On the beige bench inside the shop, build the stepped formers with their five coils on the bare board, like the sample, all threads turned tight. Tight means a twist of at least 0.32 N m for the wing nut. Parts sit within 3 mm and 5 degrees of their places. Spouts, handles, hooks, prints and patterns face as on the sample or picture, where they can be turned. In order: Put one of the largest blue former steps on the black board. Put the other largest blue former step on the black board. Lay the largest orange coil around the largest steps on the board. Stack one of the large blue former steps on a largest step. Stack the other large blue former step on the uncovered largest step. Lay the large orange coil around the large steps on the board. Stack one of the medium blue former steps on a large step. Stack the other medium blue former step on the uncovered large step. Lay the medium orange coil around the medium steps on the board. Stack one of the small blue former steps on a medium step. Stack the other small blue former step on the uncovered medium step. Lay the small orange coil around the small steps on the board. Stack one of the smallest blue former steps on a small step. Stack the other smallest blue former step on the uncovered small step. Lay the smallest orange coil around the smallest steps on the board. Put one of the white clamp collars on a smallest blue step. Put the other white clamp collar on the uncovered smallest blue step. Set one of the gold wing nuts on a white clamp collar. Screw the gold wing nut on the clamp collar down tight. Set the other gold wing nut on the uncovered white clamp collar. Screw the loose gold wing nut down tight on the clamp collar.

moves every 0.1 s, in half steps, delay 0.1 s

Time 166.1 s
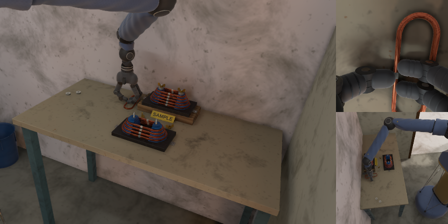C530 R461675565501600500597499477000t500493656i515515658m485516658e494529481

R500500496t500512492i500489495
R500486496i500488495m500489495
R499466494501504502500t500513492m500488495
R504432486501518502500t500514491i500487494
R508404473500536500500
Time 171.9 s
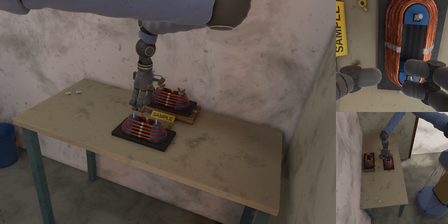C530 R485644504501600503463503407027t500475659i515524660m485524660e532519411

R390492574
R385508574498500501500
R386516572e450518619
R388518571e445514615
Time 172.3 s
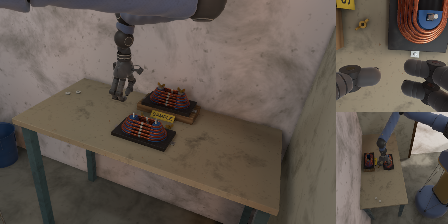C530 R461644520501600501463501407027t500474659i515524660m485524660e524521436

R387518573
R387520573
R387520573
R386520572
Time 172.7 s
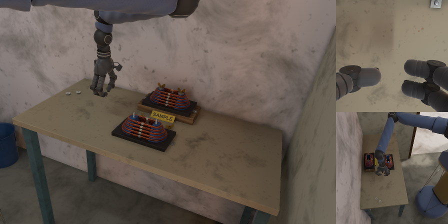C530 R437649536501600500463501407027t500474659i515524660m485524660e510525462

R387518573501500502500e414522598
R387520573e407520594
R388520571
R388522571
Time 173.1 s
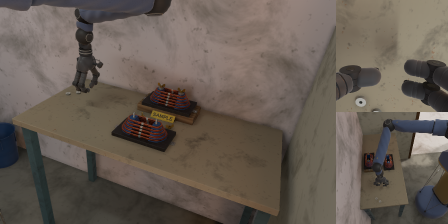C530 R412655553500600500463500407027t500474659i515524660m485524660e490530484

R392524569500500500500
R399524565
R415526554
R434526542e428518538
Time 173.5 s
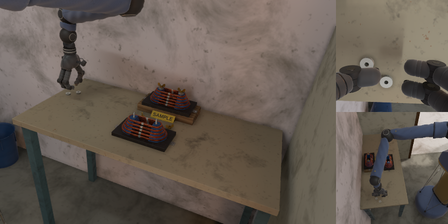C530 R391660567500600499463499407027t500474659i515524660m485524660e467536501

R459524524
R479518511
R492510502
hold
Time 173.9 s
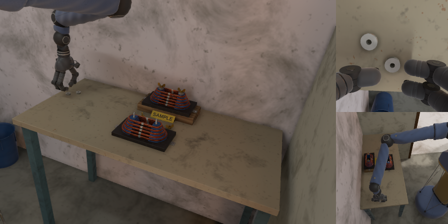C530 R381666573500600499463499407027t500474659i515524660m485524660e456539507

hold
hold
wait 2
R498496496
hold
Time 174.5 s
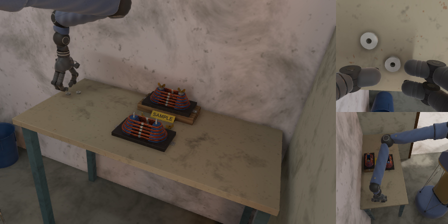C530 R381666574500600500463500407027t500474659i515524660m485524660e455540507

R499496498
hold
hold
R499510498
R499524498
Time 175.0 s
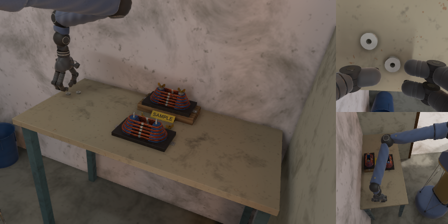C530 R381666574500600500463500407027t500474659i515524660m485524660e456539507

R497532499
R497530499
R499526498
R499516498
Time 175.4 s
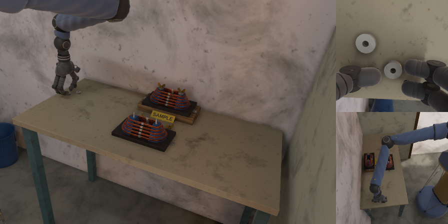C530 R381673574500600500463500407027t500474659i515524660m485524660e454543507

R499506498
hold
hold
Rt500507500i500495500m500496500
hold
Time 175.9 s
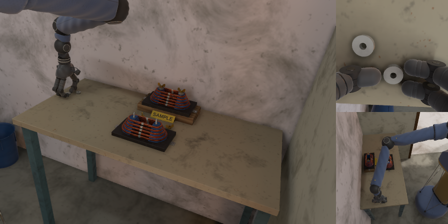C530 R381675574500600500463500407027t500474658i515524660m485524660e453545507

Rm500496500
Rt500503500i500496500m500496500
Rt500497500i500501500m500496500
Rm500495500
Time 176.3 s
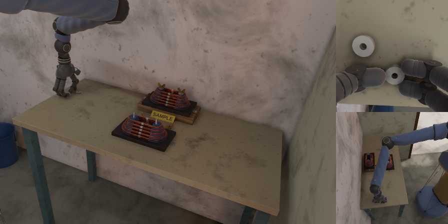C530 R381675574500600500463500407017t500481659i515520660m485520660e453545507

Rt500500499i500499500m500500499
Rt500503499i500497500m500501500
R500490496t500504499
R502474495
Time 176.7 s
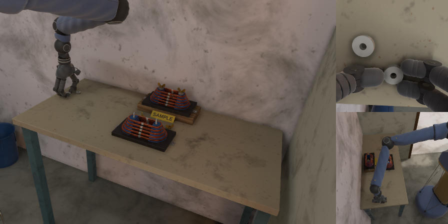C530 R381675574500600500463500407018t500479658i515520660m485518659e453545507

R517458482m500498499
R544450459t500501500
R571450438m500499500
R588454422e601470442
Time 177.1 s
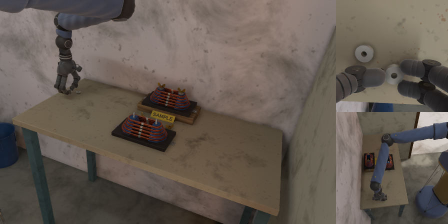C530 R386668569500600500463500407016t500481658i515519660m485518660e462541503

R596458415m500499500e606470430
R599462414t500502499m500498499e604474422
R599466414i500497499e596476420
R598468412e594478412
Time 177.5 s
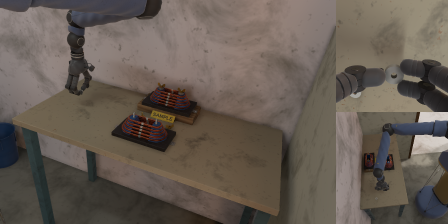C530 R407659552500600501463501407016t500480658i515519660m485518660e485534488

R598468412e592478404
R601466413e585474401
R601466413e582474393
R601468413e574476391
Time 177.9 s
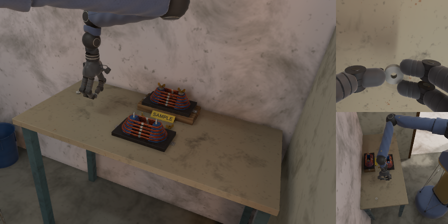C530 R427653535500600501463501407015t500480658i515519660m485518660e506528467

R599470414
R594472416
R585480426
R573488437
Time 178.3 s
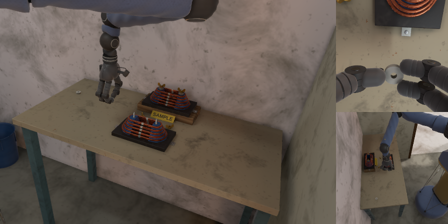C530 R452646514500600501463500407015t500480658i515519660m485518660e522523441

R552498452
R530508471
R513508486
hold
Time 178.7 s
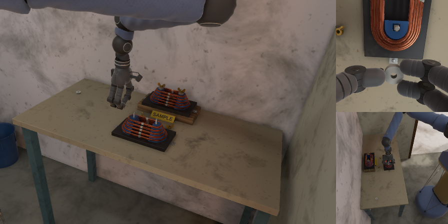C530 R464646503500600500463500407015t500480658i515519660m485518660e528521426

R499498498
hold
hold
R511498492
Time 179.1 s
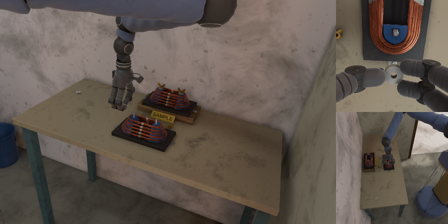C530 R465646503500600500463500407015t500480658i515519660m485518660e528522425

R529500487
R542502480
R547504477
R537504480499500498500e509490470
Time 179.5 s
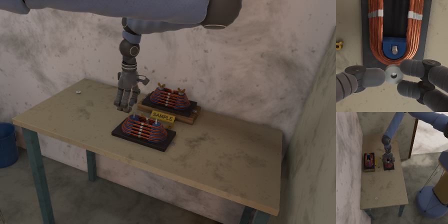C530 R472647500500600500463500407015t500480658i515519660m485518660e529521420

R523506488
R509508495
R501510497
R497508499i500497498
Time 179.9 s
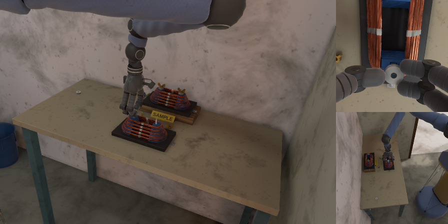C530 R477650498500600499463499407015t500480658i515519660m485518660e530520416

R497510499
R499514498
R498516496
R496516497
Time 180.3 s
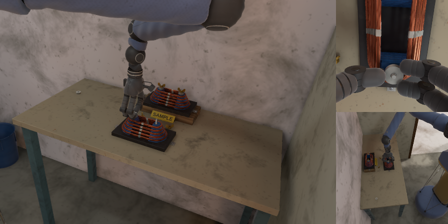C530 R477653498500600499463499407015t500480658i515519660m485518660e530521417

R497512499
R497506499
hold
hold
hold
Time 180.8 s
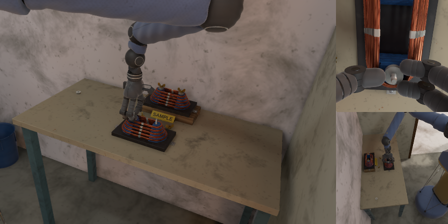C530 R477656498501600499463499407015t500480658i515519660m485518659e530522418

R499498498t500501500i500498499m500499500
R499496498t500501500i500499500m500500501
Rt500498500i500502500m500502500
R499492498t500497500i500503500m500503500
R497478499t500495500i500504500m500504500
R490462503m500504500
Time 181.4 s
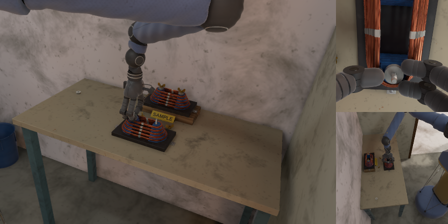C530 R477655498500600499463499407020t500478658i515521660m485520660e530522418

R473456521i500502500
R452460541m500502500
R428476565i500501500
R412490583e461508611
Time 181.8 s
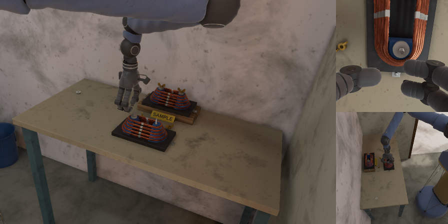C530 R472647503500600500463500407026t500475658i515523660m485523660e529521422

R405504589e451512621
R405512589e447518614
R404516587e441522611
R405516586503502501500e434520607
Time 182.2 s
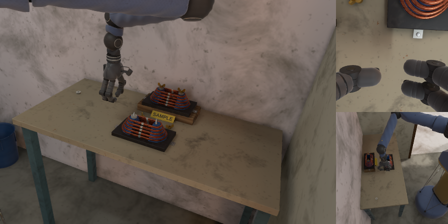C530 R450649525501600499462499407026t500475658i515524660m485524660e518524448

R405516586
R405516586
R404516587
R404518587
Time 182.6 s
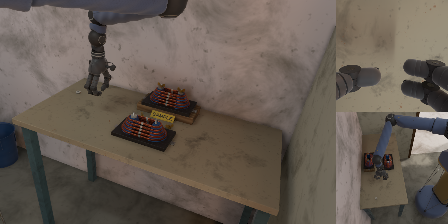C530 R429653545500600499462499408026t500475658i515524660m485524660e502528472

R405518586e410520586
R408518587e403520583
R411520583e403522574
R416524576e407526563
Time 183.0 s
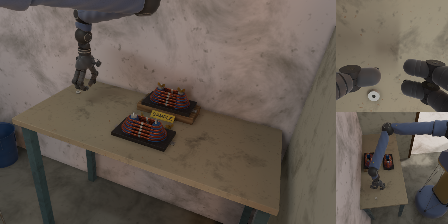C530 R408658565500600499462499408026t500475658i515524660m485524660e481532492

R430524564503502501500e418524550
R445522550
R466520529
R484518513
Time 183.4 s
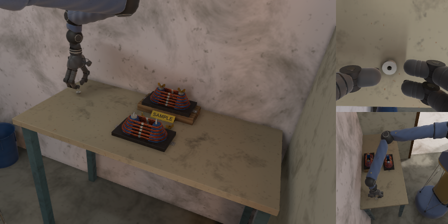C530 R394664578500600499461499408026t500475658i515524660m485524660e463537503

R495510503
R497500499
hold
hold
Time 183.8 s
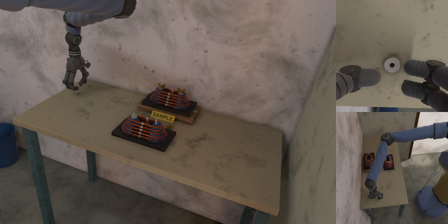C530 R393667579500600500461500408026t500475658i515524660m485524660e460539505

R497510499
R498522501
R499530498
R499530498
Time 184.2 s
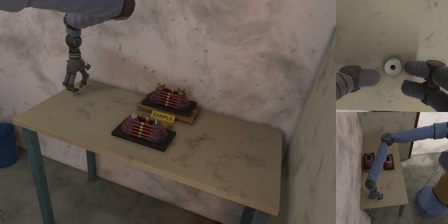C530 R393670580500600500461500408026t500475658i515524660m485524660e459540505

R499526498
R499516498
R498506496
hold
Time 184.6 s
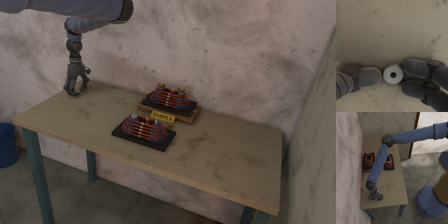C530 R393675579500600500461500408026t500475658i515524660m485524660e457544505

hold
Rt500504501i500497501m500497501
Rt500505501i500496501m500496501
Rt500505500m500495500
Rt500504500i500495500m500495500
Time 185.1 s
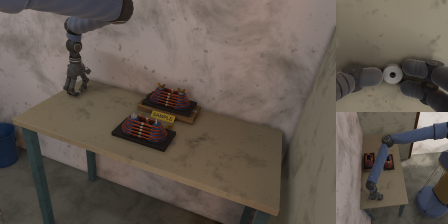C530 R393675579500600500461500408021t500478659i515522660m485521660e458544505

Ri500495500m500495500
Rt500498500i500501500m500495500
Ri500501500m500498500
Rt500501499i500498499m500500499
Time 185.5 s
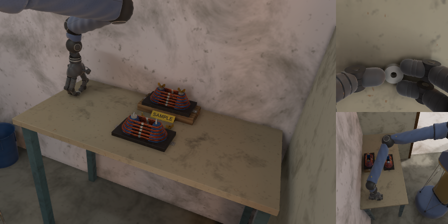C530 R393675579500600500461500408015t500480659i515519660m485517660e457544505

R499498498t500504498i500497499m500500499
R501484497
R507470492t500503499m500499499
R526458477m500498499
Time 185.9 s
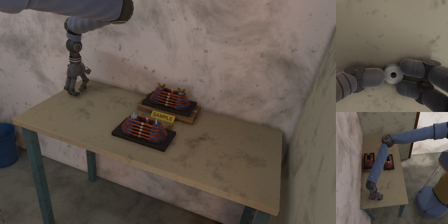C530 R393675579500600500461500408015t500480658i515519660m485516660e458543504

R550454458i500497499
R574456438m500498500
R588460426e593470441
R593464424
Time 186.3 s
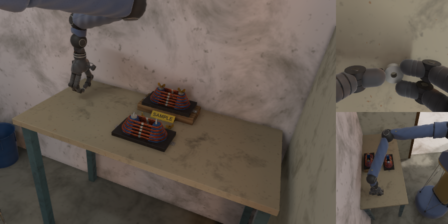C530 R404666571500600500461500408014t500480658i515519660m485516659e472538497

R593468424
R595472423
R597472422
R597472422e578476416
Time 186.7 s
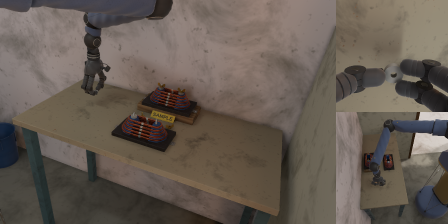C530 R425659554500600501461501408014t500480658i515519660m485515660e494532481

R595472423e571476415
R595472423e569480407
R596474420e566478402
R594474421499500498500
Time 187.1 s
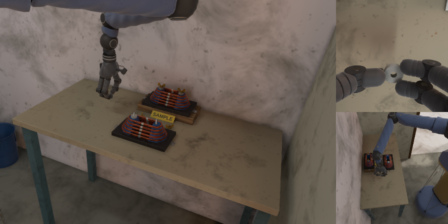C530 R447653537500600501461500408014t500480658i515519660m485515660e511526460

R595472423
R595472423
R595474423
R591478425
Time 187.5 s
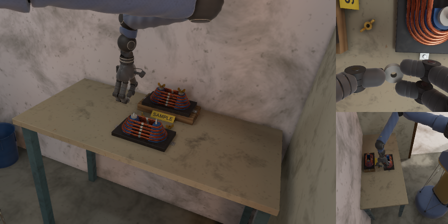C530 R469648520500600501461501408014t500480658i515519660m485515660e524522436

R586484427
R572490439t500502500i500496498
R555496455
R535504472
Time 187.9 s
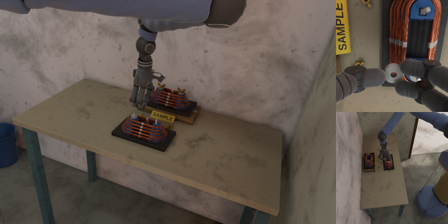C530 R488645505500600500461500408014t500480658i515519660m485515660e531519414

R518510483
R505506493
hold
hold
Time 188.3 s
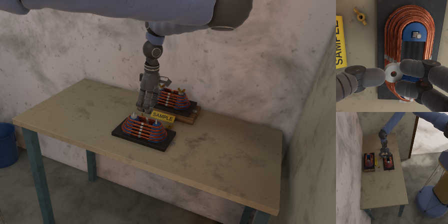C530 R493646501500600500461500408014t500480659i515519660m485515660e532519409

R507498483496500502500
R519500467489500506500
R527500456484500508500
R528502454481500508500e501494497
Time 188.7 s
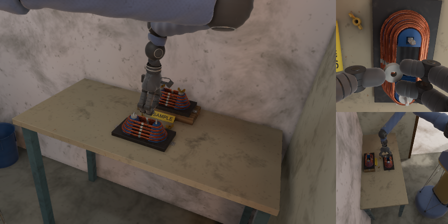C530 R495647498499600498461498408014t500480659i515519660m485515660e532519407

R525504462485500506500
R515506474490500503500
R507508483
R501508493
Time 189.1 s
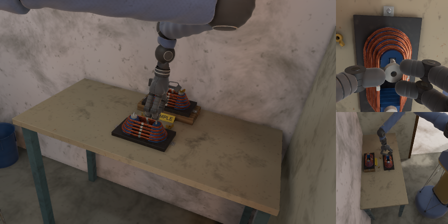C530 R501648489493599486462484409014t500480659i515519660m485515660e532518406

R497510499
R497512499
R497514499500500500500
R497516499
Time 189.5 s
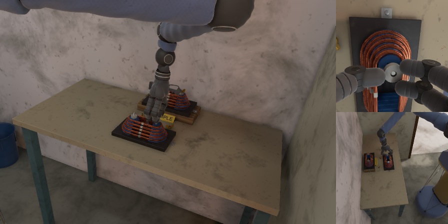C530 R501651488493599485462484409014t500480659i515519660m485515660e532519407

R497516499
R496514497
hold
hold
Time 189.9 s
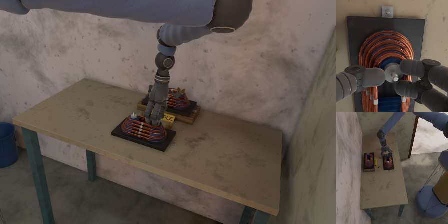C530 R501655489493599485462484409014t500481658i515519660m485515660e532520409

Ri500496499
R498500496t500501500i500499500
R498498496t500499500i500501500m500501500
R497494499t500497500i500502500m500502500
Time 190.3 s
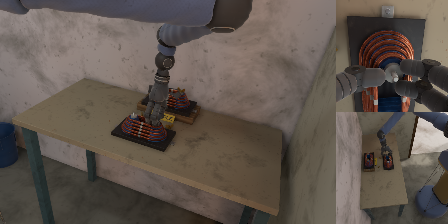C530 R501655489493599485462484409014t500481658i515519660m485515660e532520409

R497480499t500496500i500504500m500504500
R501462502500504500500t500495500i500505500m500506500
R510450511500528496500t500489502i500511500m500514500
R519448524502554490500i500508500
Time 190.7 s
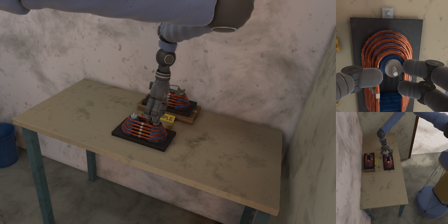C530 R502650489493599486458484411024t500476658i515524660m485520660e532519407

R530464540502570487500t500494501
R539486552503578489500
R541508555505582488500e495500530
R540522549505584488500
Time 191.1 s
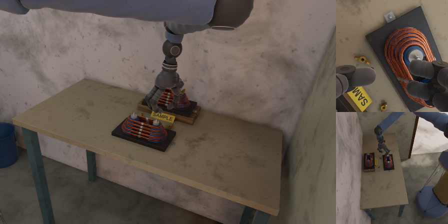C530 R510645499495599491416491446040t500468659i515530660m485531660e532519408

R533536541506584490500
R526550532509582491500
R517558520510576493500
R507558510509566495500
